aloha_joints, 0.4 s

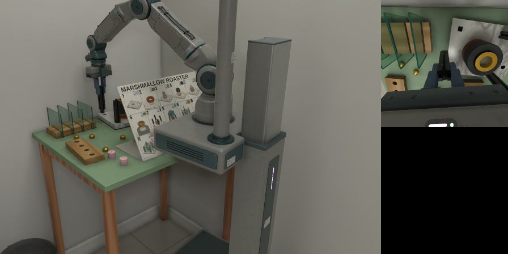R joints -13 46 -10 80 9 55 2, 658 66 169, -1 0 -100, -2 -100 0, 22. Torso joints 593. Base. Camera -640 1029 617, 57 -73 -37, -78 -62 2
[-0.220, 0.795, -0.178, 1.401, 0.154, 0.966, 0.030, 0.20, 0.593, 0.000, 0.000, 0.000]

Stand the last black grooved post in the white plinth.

[-0.127, 0.964, -0.216, 1.129, 0.203, 1.069, 0.136, 0.00, 0.593, 0.000, 0.000, 0.000]
